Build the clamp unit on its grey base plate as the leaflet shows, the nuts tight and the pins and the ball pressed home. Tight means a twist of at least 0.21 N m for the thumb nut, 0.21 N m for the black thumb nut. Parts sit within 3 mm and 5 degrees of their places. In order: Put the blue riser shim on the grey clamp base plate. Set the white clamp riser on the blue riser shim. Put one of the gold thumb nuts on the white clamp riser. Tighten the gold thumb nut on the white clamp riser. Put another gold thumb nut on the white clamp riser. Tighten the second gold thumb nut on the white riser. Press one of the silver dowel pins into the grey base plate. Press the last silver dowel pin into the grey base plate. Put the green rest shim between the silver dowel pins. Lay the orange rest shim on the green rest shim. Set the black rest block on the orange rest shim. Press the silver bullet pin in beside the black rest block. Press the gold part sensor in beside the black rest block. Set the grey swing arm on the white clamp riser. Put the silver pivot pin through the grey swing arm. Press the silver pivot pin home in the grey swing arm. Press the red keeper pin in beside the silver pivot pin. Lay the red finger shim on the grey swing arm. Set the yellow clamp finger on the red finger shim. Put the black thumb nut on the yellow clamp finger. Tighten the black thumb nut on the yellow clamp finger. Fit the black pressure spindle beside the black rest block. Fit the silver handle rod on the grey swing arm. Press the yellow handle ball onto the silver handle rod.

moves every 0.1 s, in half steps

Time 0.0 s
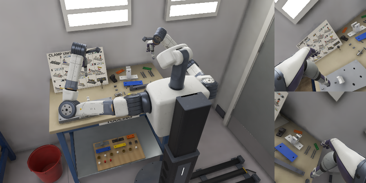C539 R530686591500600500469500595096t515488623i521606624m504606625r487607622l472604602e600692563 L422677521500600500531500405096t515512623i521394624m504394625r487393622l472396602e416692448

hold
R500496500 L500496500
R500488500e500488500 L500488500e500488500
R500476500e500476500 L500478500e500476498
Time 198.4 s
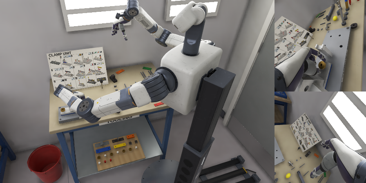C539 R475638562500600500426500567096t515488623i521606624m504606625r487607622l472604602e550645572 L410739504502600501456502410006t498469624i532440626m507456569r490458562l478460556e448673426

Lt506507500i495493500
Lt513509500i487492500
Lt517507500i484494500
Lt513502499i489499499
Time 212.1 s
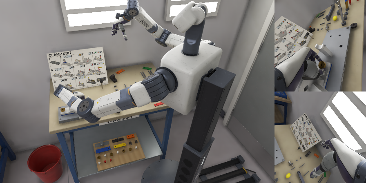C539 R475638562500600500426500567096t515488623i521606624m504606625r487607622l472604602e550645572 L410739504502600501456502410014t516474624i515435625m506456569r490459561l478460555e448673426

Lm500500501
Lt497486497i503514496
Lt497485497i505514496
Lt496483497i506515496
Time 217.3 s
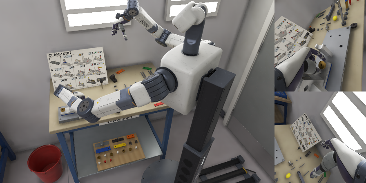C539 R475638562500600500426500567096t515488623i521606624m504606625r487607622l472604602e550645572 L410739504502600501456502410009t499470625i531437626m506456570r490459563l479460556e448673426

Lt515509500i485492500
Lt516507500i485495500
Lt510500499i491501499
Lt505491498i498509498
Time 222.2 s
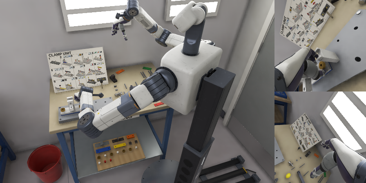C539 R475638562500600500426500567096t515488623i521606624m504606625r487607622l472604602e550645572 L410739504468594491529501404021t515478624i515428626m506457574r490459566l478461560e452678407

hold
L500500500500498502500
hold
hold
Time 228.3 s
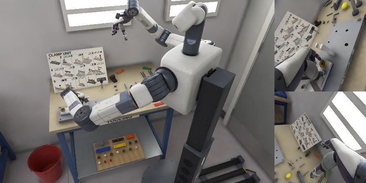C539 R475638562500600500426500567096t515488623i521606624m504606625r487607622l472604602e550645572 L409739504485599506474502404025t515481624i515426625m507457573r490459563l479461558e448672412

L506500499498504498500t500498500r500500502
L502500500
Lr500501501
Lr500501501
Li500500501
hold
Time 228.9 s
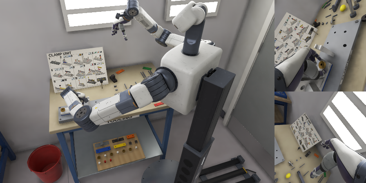C539 R475638562500600500426500567096t515488623i521606624m504606625r487607622l472604602e550645572 L410739504486599506472502404023t515479624i515426625m507457574r490460566l479461559e448672412

hold
Li500501500
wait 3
Lt500499500i500501500
hold
hold
L500500500500496500500
L500500500500488502500
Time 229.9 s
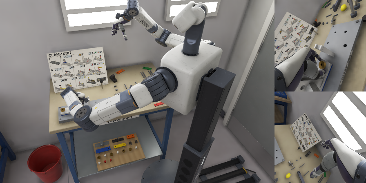C539 R475638562500600500426500567096t515488623i521606624m504606625r487607622l472604602e550645572 L410739504486599506474502403022t515479624i515427626m507457574r490460566l479461559e448672412

L502502500498482504500
L502500500497478506500
L502500500497476506500
L502500502499476506500
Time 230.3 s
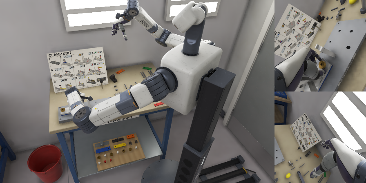C539 R475638562500600500426500567096t515488623i521606624m504606625r487607622l472604602e550645572 L410739504482598501489499401021t515479624i515427626m507457574r490460566l479461559e448671409

L502502502499476506500
L500502500499476508500
L502502500497476508500
L502500502499476508500
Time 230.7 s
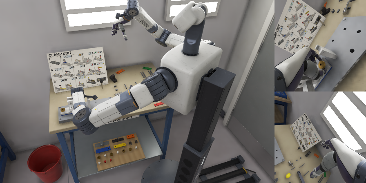C539 R475638562500600500426500567096t515488623i521606624m504606625r487607622l472604602e550645572 L410740504477597497506498400021t515479624i515427626m507457574r490460566l479461559e448671407

L502500502499476508500
L502500502501476508500
L502500502501476508500
L500500502501476508500
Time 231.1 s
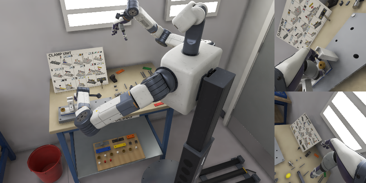C539 R475638562500600500426500567096t515488623i521606624m504606625r487607622l472604602e550645572 L410739504473596494521499402021t515479624i515427626m507457574r490460566l479461559e450674407

L500500502501478508500
L502502500501480508500
L502500500499482506500
L502502500499486506500
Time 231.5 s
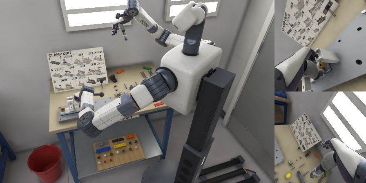C539 R475638562500600500426500567096t515488623i521606624m504606625r487607622l472604602e550645572 L410739504469595489536501407021t515479624i515427626m507457574r490460566l479461559e452678408

L500500502500492504500
L500500500500496502500
hold
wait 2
Lt500495500i500506500
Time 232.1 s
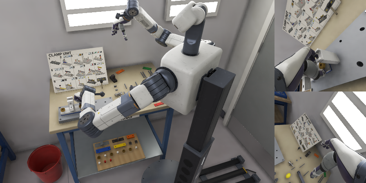C539 R475638562500600500426500567096t515488623i521606624m504606625r487607622l472604602e550645572 L410739504468594488539502408021t515479624i515427626m507457574r490460566l479461559e452679408

hold
Lt500495500i500506500
Lt501493498i501508498
Lt502479494i503519493m500500498r500500498l500499498
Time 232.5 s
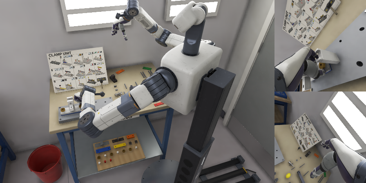C539 R476638562500600500426500567096t515488623i521606624m504606625r487607622l472604602e550645572 L410739504468594488539502408016t515476625i515434626m507457574r490460566l479461559e452679408

Lt503467488i505530487m500500497r500500497
Lt504463485i506532485m500500497l501500497
L500500502t504462485i506532485m500500497r500500497l501500498
Lt504461484i506532485m500500497r500500497l501500498
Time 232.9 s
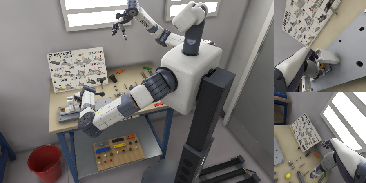C539 R475638562500600500426500567096t515488623i521606624m504606625r487607622l472604602e550645572 L410740504468594488539501408015t515476625i515436625m507457570r490460562l479461556e452679408

Lm500500497r500500497l500500498
Lm500500497r500500497l500500498
L500500500500500500500t504465487i505529487
Lt501483496i502514496m500500499r500499500
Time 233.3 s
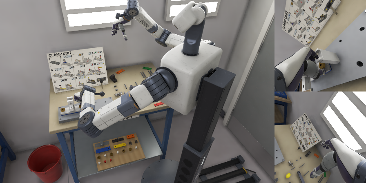C539 R475638562500600500426500567096t515488623i521606624m504606625r487607622l472604602e550645572 L410740504468594487539501408015t515476625i516436625m507457567r491460559l479461554e452679409

Lt500501500i500499500m500500502r500500502l500500501
Lt500503500i500497500
Lt500505500i500495500
Lt500507499i500492500m500500502r500500502l500500502
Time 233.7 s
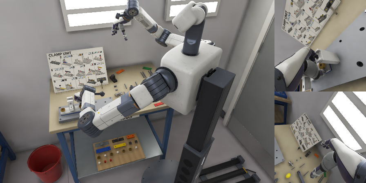C539 R475638562500600500426500567096t515488623i521606624m504606625r487607622l472604602e550645572 L410739504468594488539501408019t515479625i516433625m507457568r491460561l479461555e452679409

Lt500503500i500494501m500500502
Lt500499500m499500504r499500503l501501502
Lm499500504l500500502
L500500500500502500500r500500502l500500502
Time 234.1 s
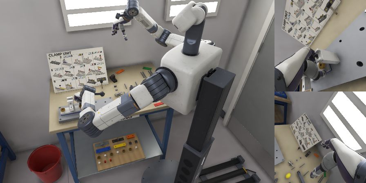C539 R475638562500600500426500567096t515488623i521606624m504606625r487607622l472604602e550645572 L410740504468594488539501408024t515481625i516427626m506457572r490460564l479461557e452679408

L500500500500506498500i499500500m500500502r500500502
L500500500500510496500l500500502
L498500498501514494500
L498500498501516494500
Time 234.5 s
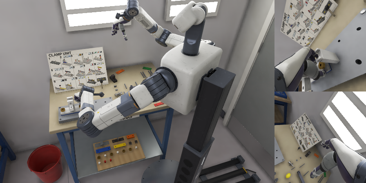C539 R475638562500600500426500567096t515488623i521606624m504606625r487607622l472604602e550645572 L410740504470595490533500406024t515480625i515426626m506457574r490460566l478461560e451677408

L498498498501516494500
L500500500501514494500
L500500500500514496500
L500500500502514496500
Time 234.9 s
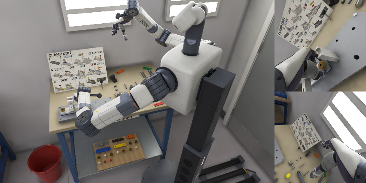C539 R475638562500600500426500567096t515488623i521606624m504606625r487607622l472604602e550645572 L410740504472596493523500403024t515480625i515426626m506457574r490460566l478461560e450675407

L498498500502516496500
L498500498501516494500
L498500498501514494500
L500500500502514496500
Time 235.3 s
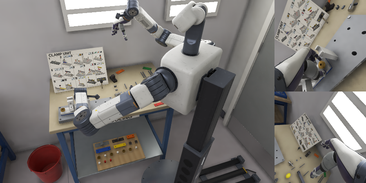C539 R475638562500600500426500567096t515488623i521606624m504606625r487607622l472604602e550645572 L410740504475597497512500401024t515480625i515426626m506457574r490460566l478461560e449672406

L500500500502516496500
L500500498500516496500
L498498500502514496500
L500498500502512496500
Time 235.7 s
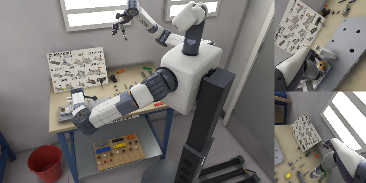C539 R475638562500600500426500567096t515488623i521606624m504606625r487607622l472604602e550645572 L410739504477597501502501400024t515480625i515426626m506457574r490460566l478461560e448671406

L498500500502508498500
L500500500
L500500500500502500500
hold
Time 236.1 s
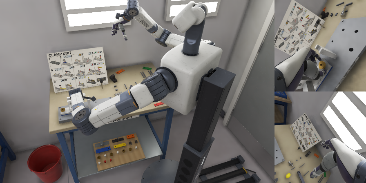C539 R475638562500600500426500567096t515488623i521606624m504606625r487607622l472604602e550645572 L410739504478598503498502400024t515480625i515426626m506457574r490460566l478461560e448671406

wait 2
Lt500498500i500502500
hold
Li500501500
L500500500500496500500
L500500500498490502500
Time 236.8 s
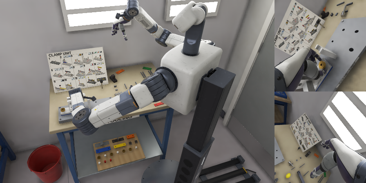C539 R475638562500600500426500567096t515488623i521606624m504606625r487607622l472604602e550645572 L410739504478598502499502400022t515479625i515427626m506457574r490460566l478461560e448671406

L502502500498484504500
L502502502497480506500
L502502502497476506500
L502500502499476506500
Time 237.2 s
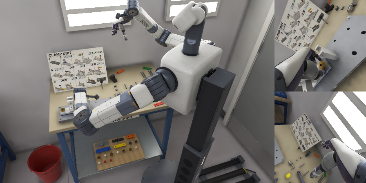C539 R475638562500600500426500567096t515488623i521606624m504606625r487607622l472604602e550645572 L410740504475597497514500401021t515479625i515427626m506457574r490460566l478461560e449672406

L502500502499476508500
L500500502499476508500e506512505
L500500502499476508500
L500500500499478508500
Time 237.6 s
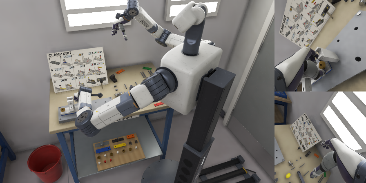C539 R475638562500600500426500567096t515488623i521606624m504606625r487607622l472604602e550645572 L410740504471595492531501405021t515479625i515427626m506457574r490460566l478461560e450675407

L502500500499482508500
L502502502499486506500
L500502500500490504500
L500500500500494502500
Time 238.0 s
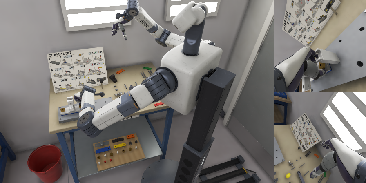C539 R475638562500600500426500567096t515488623i521606624m504606625r487607622l472604602e550645572 L410740504468594489539502408021t515478625i515427626m506457574r490460566l478461560e452678408

hold
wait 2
Lt500494500i500506500
hold
Lt500498500i500507500
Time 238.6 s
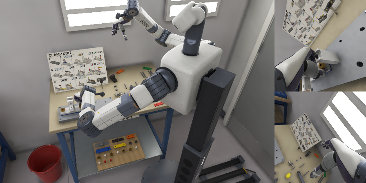C539 R475638562500600500426500567096t515488623i521606624m504606625r487607622l472604602e550645572 L410740504468594488540502408019t515477625i515430626m506457574r490460566l478461560e452678408

Lt500490497i501511497l501500499
Lt502476493i504524492m500500497r500499498l501500497
Lt504463486i506535485r500500497
Lt504461485i506537484m500500497r500500497l501500497
Lm500500497r500500497l501500497
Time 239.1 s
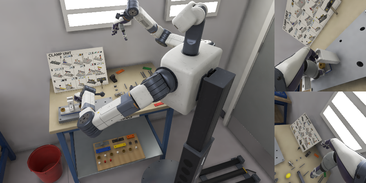C539 R475638562500600500426500567096t515488623i521606624m504606625r487607622l472604602e550645572 L410740504468594488540502408015t515476625i516436625m506457571r490460563l479461557e452678408

Lt504461484m500500497r500500497
Li505532485m500500497r500500497l500500498
L500500500500504500500m500500497r500500497l500500498
L500500500500512498500
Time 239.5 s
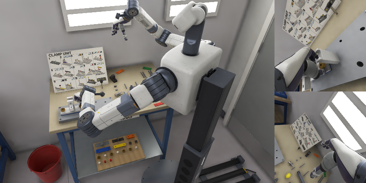C539 R475638562500600500426500567096t515488623i521606624m504606625r487607622l472604602e550645572 L410740504468594488539502408015t515476625i516436625m506457567r490460559l479461554e452678408

L500500500502518496500m500500497r500499498l500499498
L498500498503522494500
L498500498503526492500m500499498r500499498
L500502500503526492500t501462484i506533484m500499498r499499499l500499499
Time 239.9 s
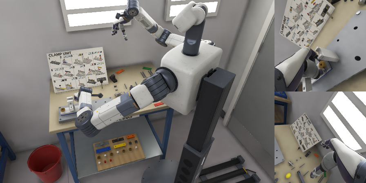C539 R476638562500600500426500567096t515488623i521606624m504606625r487607622l472604602e550645572 L410739504471595493526501403014t518475625i515435625m506456564r490459557l479460552e450674407

L500502500503524494500r499499499
L502502500502514496500t500467486i507534483m500499499r500499499l500499499
L502502502502506498500t499468487i507533484r500498499
hold
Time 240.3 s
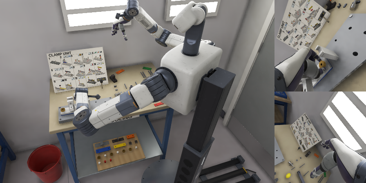C539 R475638562500600500426500567096t515488623i521606624m504606625r487607622l472604602e550645572 L410739504473596496516501401011t519471624i515436625m506455563r490458556l478459551e449672406

Lt498468487i507534483
L500500500500500500500
hold
hold
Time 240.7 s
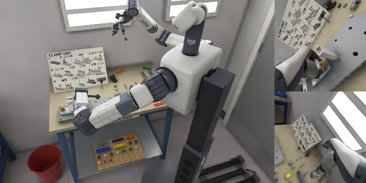C539 R475638562500600500426500567096t515488623i521606624m504606625r487607622l472604602e550645572 L409739504473596496516501401011t519471624i515436625m506455563r490457556l478459551e449672406

Lt497468487
hold
Lt497474491i505528488
Lt498490498i502511497
Lt500501500i500499500
Lt500503500i499497500
Lt500504500i500496500
Lt498507500i500493500m500501505r500501502l501502502
